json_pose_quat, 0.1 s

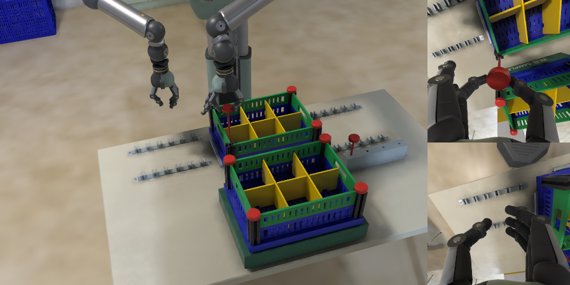R 468 -219 236, 0 1 -100, -17 99 1, 24, tips 0 -22 145, 23 20 147, 0 20 147, -23 19 147. L 631 41 324, 1 2 -100, 5 100 2, 33, tips 0 26 144, 23 -81 144, 0 -25 145, -23 -85 143. Base. Camera 1972 151 1314, -76 -9 -65, -8 100 -6
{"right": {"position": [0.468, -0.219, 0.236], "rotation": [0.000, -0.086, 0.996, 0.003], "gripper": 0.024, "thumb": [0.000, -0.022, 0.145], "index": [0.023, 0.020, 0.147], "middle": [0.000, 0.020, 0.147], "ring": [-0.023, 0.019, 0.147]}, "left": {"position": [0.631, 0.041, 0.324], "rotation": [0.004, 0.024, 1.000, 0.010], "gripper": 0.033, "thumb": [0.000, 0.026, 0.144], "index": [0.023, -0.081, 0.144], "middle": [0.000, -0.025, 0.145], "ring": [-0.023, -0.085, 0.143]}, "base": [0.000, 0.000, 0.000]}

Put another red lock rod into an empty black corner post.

{"right": {"rotation": [0.000, -0.086, 0.996, 0.002], "index": [0.023, 0.021, 0.146], "middle": [0.000, 0.019, 0.146]}, "left": {"position": [0.632, 0.041, 0.319], "rotation": [0.000, 0.024, 1.000, 0.005], "gripper": 0.018, "thumb": [0.000, -0.012, 0.124], "middle": [0.000, 0.028, 0.109], "ring": [-0.023, -0.089, 0.140]}}
